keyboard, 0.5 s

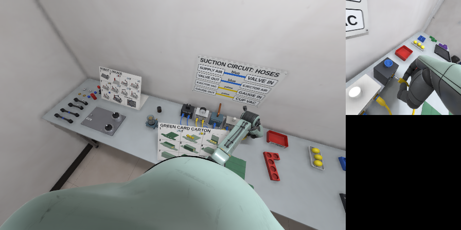R 512 776 404, -7 98 21, 98 11 -19, 0, tips 23 43 128, 24 69 130, 8 54 76, -13 52 67. Base. Head 20 55. Camera 904, 0 82 58, 100 0 0

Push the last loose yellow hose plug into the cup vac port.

> d21 f68 s22 k4 e9 j15
